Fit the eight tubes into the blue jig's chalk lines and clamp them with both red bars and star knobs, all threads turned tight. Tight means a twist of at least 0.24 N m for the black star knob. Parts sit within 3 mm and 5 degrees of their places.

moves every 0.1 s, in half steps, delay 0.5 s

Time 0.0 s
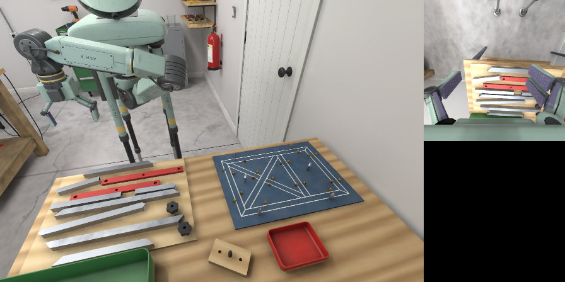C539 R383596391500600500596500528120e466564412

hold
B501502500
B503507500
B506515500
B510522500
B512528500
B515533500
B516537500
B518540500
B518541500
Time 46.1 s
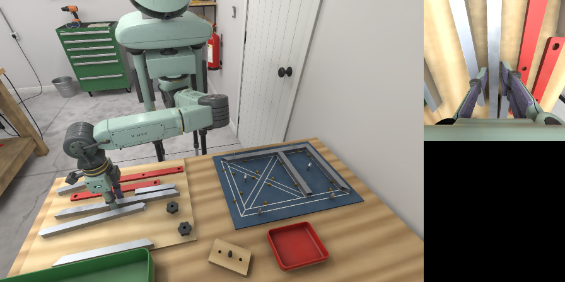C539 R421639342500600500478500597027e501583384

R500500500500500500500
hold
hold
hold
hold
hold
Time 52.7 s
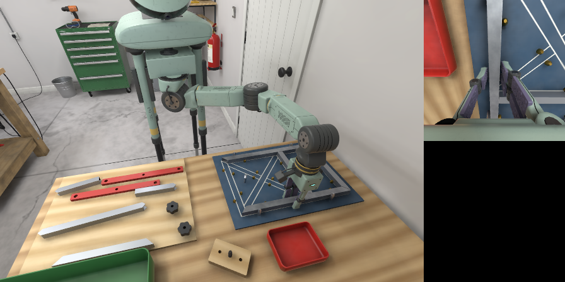C539 R563641343500600500479500598027e542594430

R456412505
R424424508e491446515
R393448512e494450523
R378474514e497468521
R376490514e498482516
R376500514
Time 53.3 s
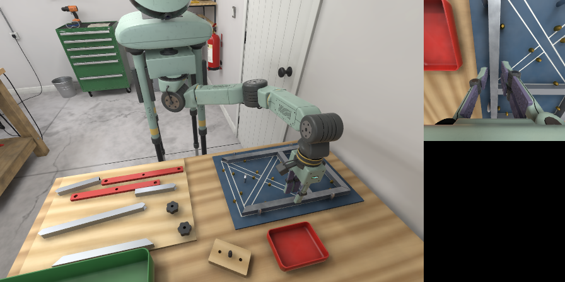C539 R561631343500600500479500598027e541589429

R371502514501502502500
R370502513
R373500513
R371500514e487492473
R374500515e486500464
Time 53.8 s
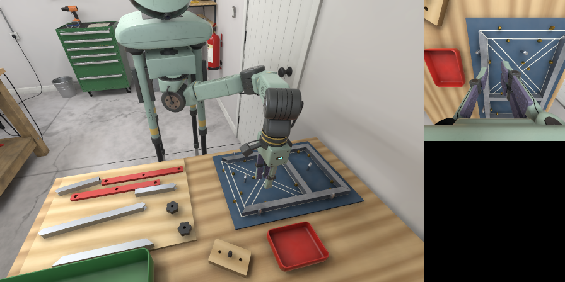C539 R535618346501600500479501598027e539579434

R373502513
R374502512
R373502513
R371504514
R379510512499502503500
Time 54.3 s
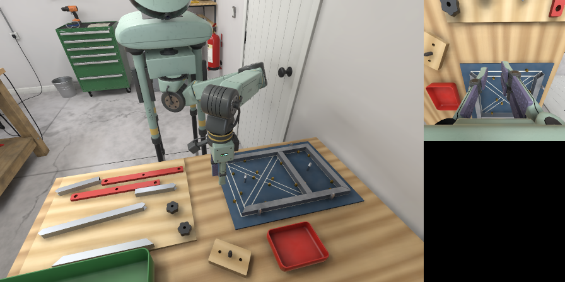C539 R502618350501600500480500598027e537575431

R395518511e463504443
R423526509e474514452
R453528504
R479518501
hold
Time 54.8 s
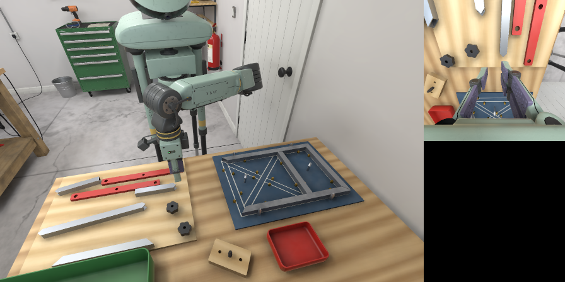C539 R468619353501600500480500598027e529571418

hold
hold
hold
hold
hold
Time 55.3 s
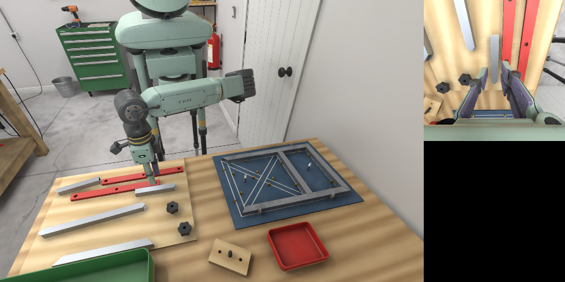C539 R450624355500600500481500598027e523572408

hold
R501518502
R501534502
R502542499
R500540500
R500538500
R500536500
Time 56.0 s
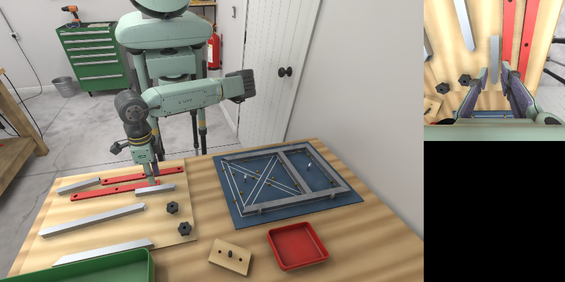C539 R450624355500600500481500598027e523573408

R500526500
R500516500
R500506500
hold
hold
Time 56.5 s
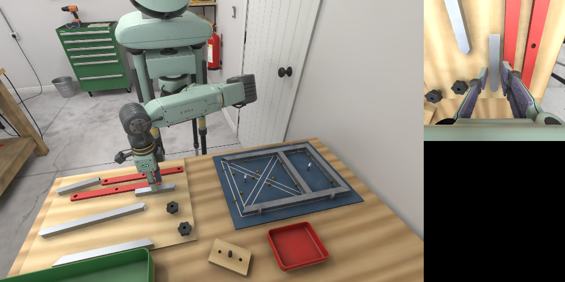C539 R450634355500600500481500598027e524577407

R500500500500500500473
hold
hold
hold
hold
hold
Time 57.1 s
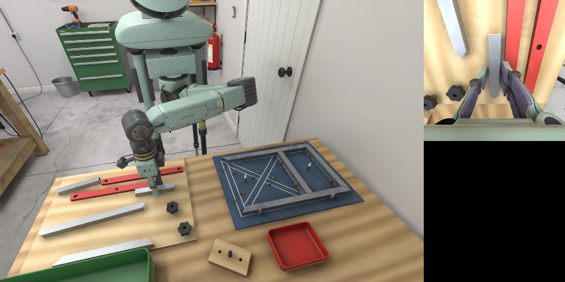C539 R450638355500600500481500598027e525578406

hold
hold
hold
hold
R500474500
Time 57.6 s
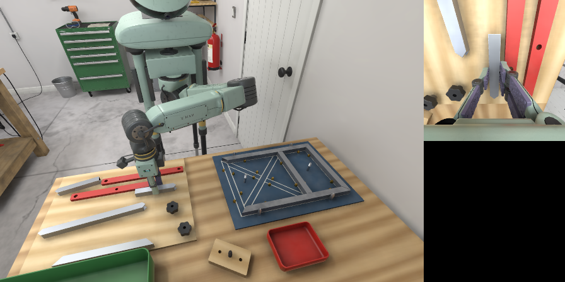C539 R450638355500600500481500598020e525578406

R504446500
R523420502
R549412502500504500500
R582426502500510500500
R606454503502516499500
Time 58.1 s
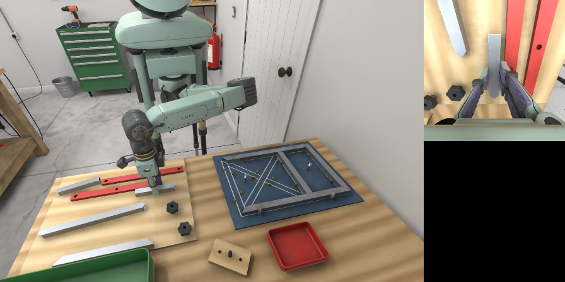C539 R450638355500600500481500598020e525578406

R621478503502522499500
R628490503502526499500
R625498502500528500500
R624500503499528498500e530514561
R628500503501530497500e522498564
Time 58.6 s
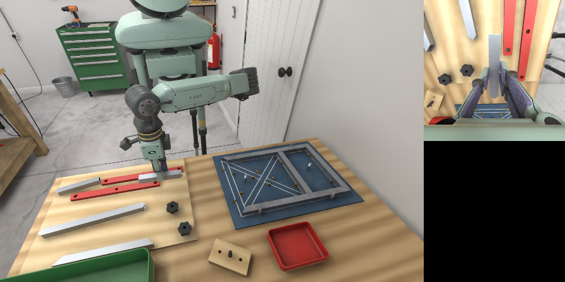C539 R460620355500600499484501599020e528573414

R625500502501532497500e518504553
R625502502499532498500e512496552
R630502502500532500500e509492547
R628498503500530500500
R623500502499528498500
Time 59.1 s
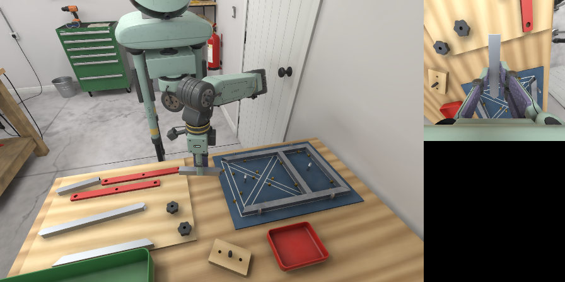C539 R493617356499600500507500600020e539580431

R627506501501526497500e504508514
R625512502501524497500e499492510
R615524502499520498500e502500506
R598538501499516498500e504514500
R564546499499510498500e507526500
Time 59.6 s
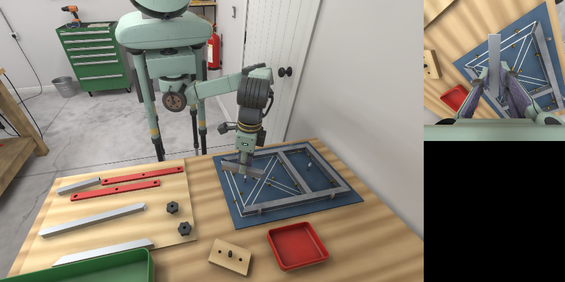C539 R526617357499600500535500594020e542580443

R528544499
R506526498
hold
R499500498
hold
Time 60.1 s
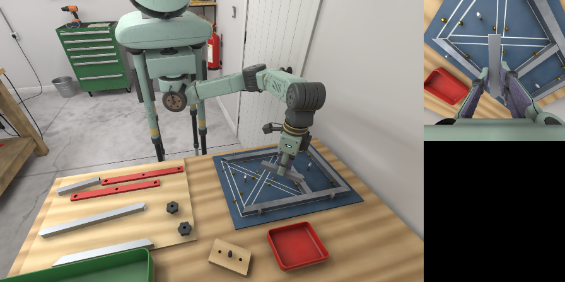C539 R557622358499600500552500585020e543582445

hold
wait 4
R499516503
R499532503
R501536502
R500526500
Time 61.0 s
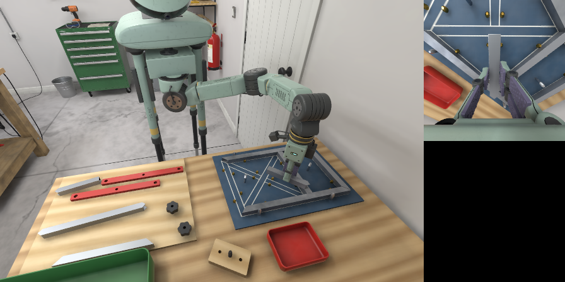C539 R561628358500600500554500584020e544585445

R502520499
R503518498
R503518498
R499516498
R499512498
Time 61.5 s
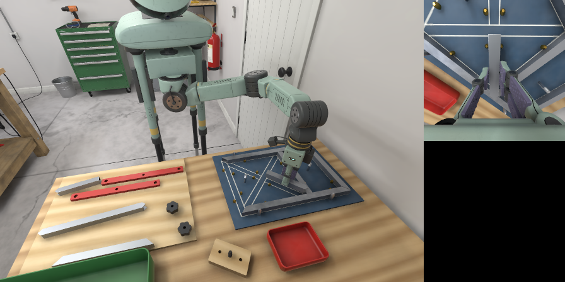C539 R561634358500600500554500584020e545588446

R500510500
hold
hold
R500504500500500500510
R500504500500500500508
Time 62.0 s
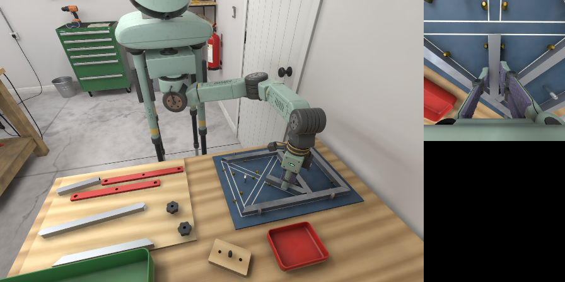C539 R561638358500600500554500584020e546590446

hold
hold
hold
hold
R500472500
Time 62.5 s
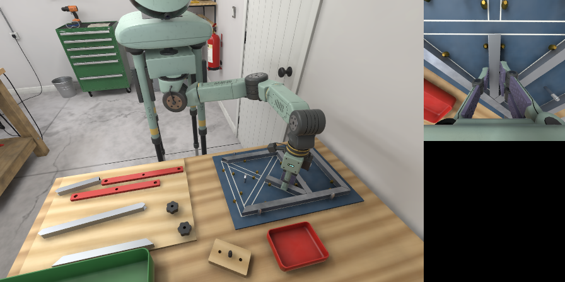C539 R561639358500600500554500584022e546591446

R494442499
R473418496500498500500
R447412489500496500500
R414432482500492500500
R387456476500486500500
R375482476502484499500
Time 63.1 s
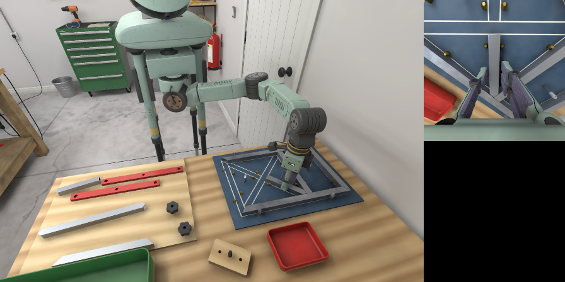C539 R561636358500600500554500584028e546590446

R372492475500482500500
R371498474501480502500
R373500473501478502500
R371502474501476502500
R375502476499476503500
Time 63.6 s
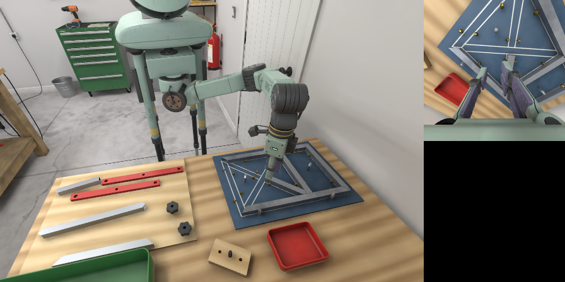C539 R541619354500600500547500588028e542580442

R374500474498476501500e465472446
R371500474498474501500e461476440
R371500474498474501500e462502427
R372502475499474503500e457508423
R374502474501474502500e448496427
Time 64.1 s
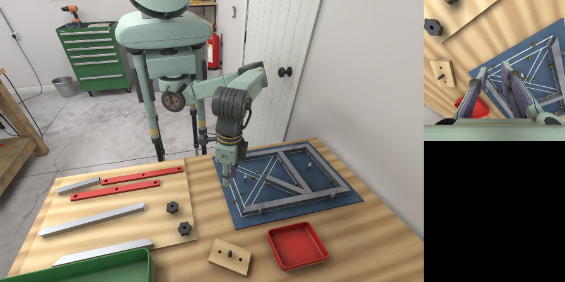C539 R507618347501600501529499596028e537575432

R372498475500474500500e441506419
R374498474498474501500e437512421
R371502474499476503500
R370500472498476501500
R372500475498478501500
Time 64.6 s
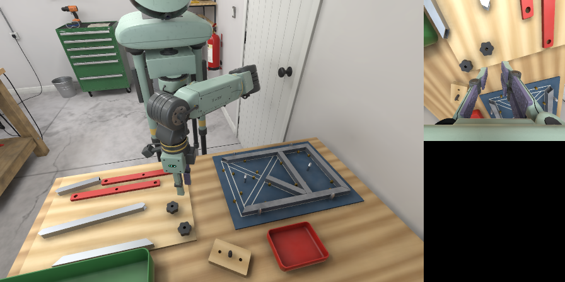C539 R473619340500600500506500600028e527572414

R372502475498480501500
R374504474500482500500
R379510476500484500500
R390520478498488501500
R423530483498492501500
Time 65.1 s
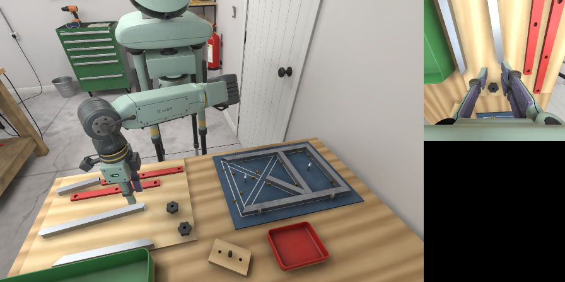C539 R439618333500600500484500599028e508571394

R455532489498496501500
R484520494
R496508498
hold
hold
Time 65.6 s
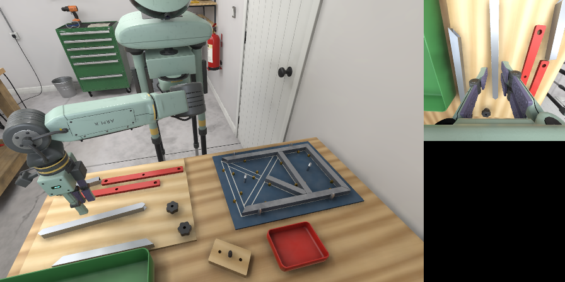C539 R408622327501600501470499595028e482571380

hold
hold
hold
R503530501
R503558501
R502560499
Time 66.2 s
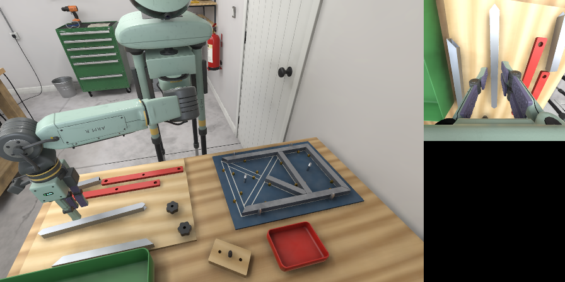C539 R404625326500600500469500595028e477574378

R500540500
R501526502
R500518500
R499512498
R498508501
hold
